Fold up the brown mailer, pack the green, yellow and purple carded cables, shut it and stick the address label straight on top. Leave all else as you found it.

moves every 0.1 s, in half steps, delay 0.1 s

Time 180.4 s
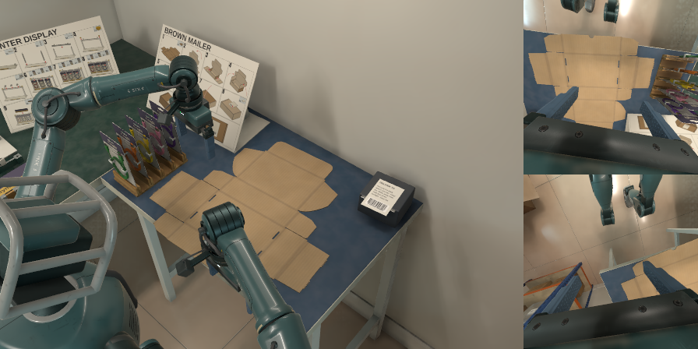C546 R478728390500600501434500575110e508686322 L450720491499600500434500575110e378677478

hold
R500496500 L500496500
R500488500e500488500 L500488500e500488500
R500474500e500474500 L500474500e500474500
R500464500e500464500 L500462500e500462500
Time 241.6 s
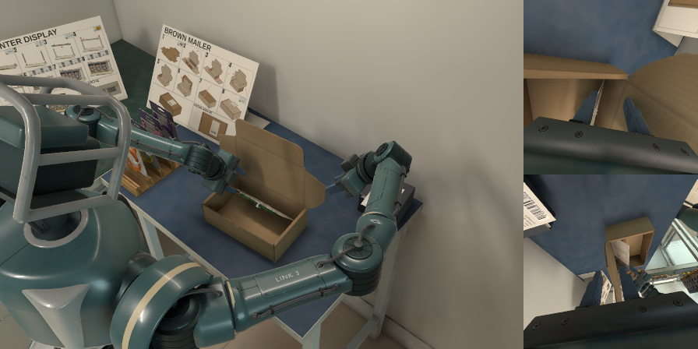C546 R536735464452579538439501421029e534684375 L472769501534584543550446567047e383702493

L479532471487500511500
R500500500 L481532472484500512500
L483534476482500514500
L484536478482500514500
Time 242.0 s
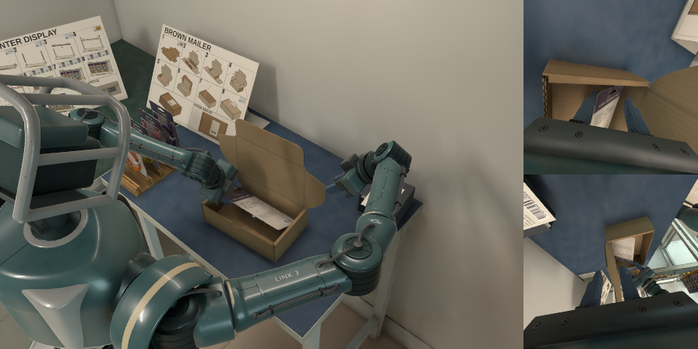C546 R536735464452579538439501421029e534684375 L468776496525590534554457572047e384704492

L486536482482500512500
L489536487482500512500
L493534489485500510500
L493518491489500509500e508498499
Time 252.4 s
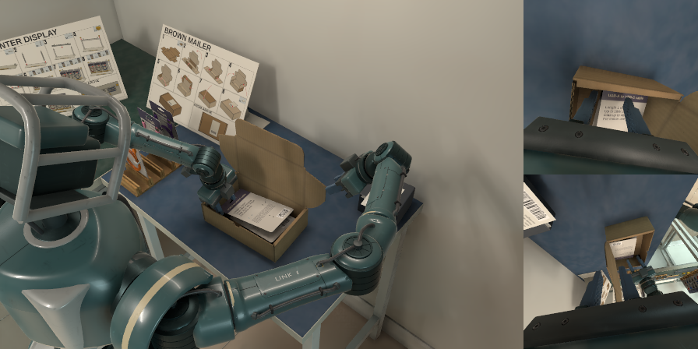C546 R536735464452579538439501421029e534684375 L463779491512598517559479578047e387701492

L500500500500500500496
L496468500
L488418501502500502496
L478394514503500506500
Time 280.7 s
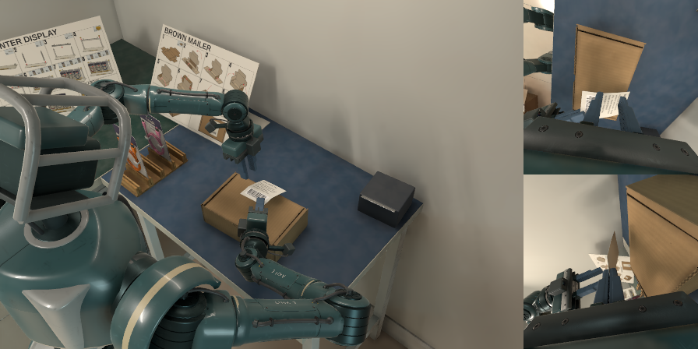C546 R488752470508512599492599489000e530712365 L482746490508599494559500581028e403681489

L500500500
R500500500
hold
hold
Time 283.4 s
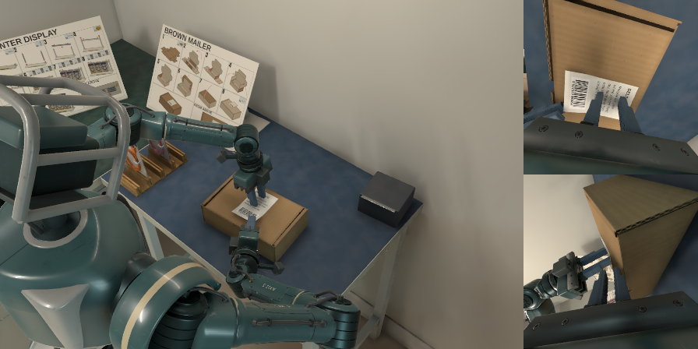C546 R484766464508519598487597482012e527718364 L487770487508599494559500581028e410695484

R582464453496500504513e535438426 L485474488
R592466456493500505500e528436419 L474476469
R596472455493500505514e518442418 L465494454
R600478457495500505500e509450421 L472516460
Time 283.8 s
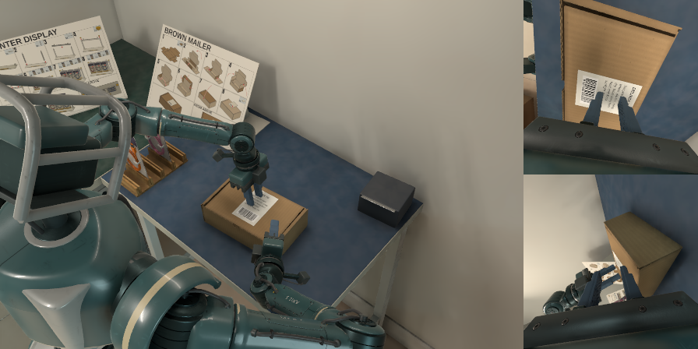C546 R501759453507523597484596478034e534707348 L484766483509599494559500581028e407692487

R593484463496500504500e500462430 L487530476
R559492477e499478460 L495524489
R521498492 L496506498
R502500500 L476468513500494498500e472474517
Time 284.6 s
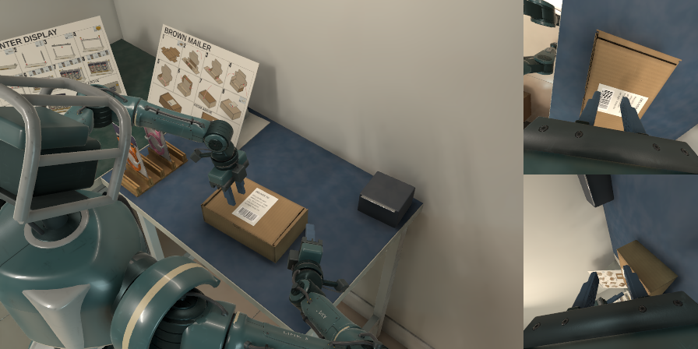C546 R519756445507527596482595475045e535698334 L471758482513599496552496585037e391686494

L404440559504472486507
L402442559506470487500e373470499
L409448554505472489500
L444468534503482492500
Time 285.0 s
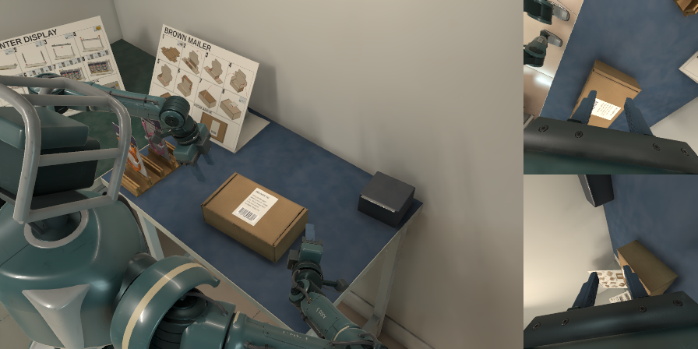C546 R519756445507527596482595475045e535698334 L450745494523597504532489594050e364679496

L480490514500494498500
hold
hold
hold
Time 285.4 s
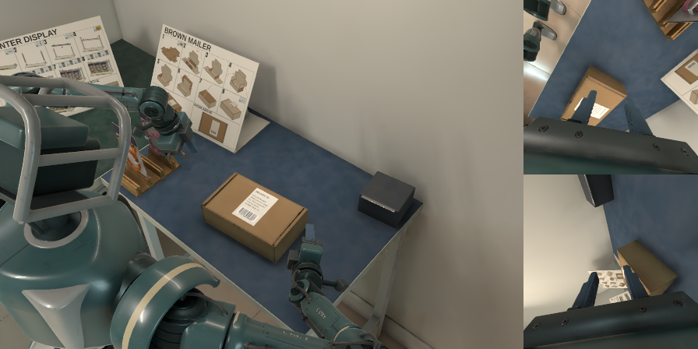C546 R519756445507527596482595475045e535698334 L443741499526596507524487596050e354678495

hold
hold
hold
hold
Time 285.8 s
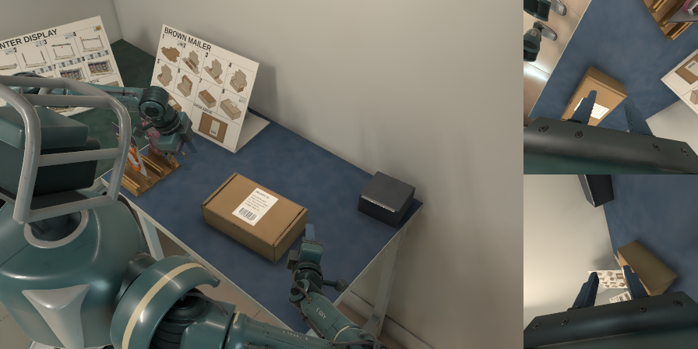C546 R519756445507527596482595475045e535698334 L443741499526596507525487596050e355678495

hold
hold
hold
hold
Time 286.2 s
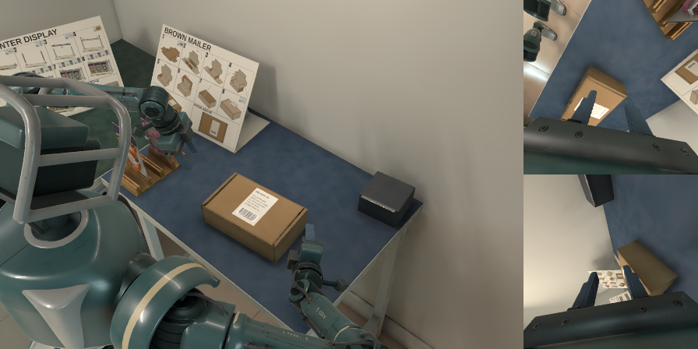C546 R519756445507527596482595475045e535698334 L443741499526596507525487596050e355678495

done
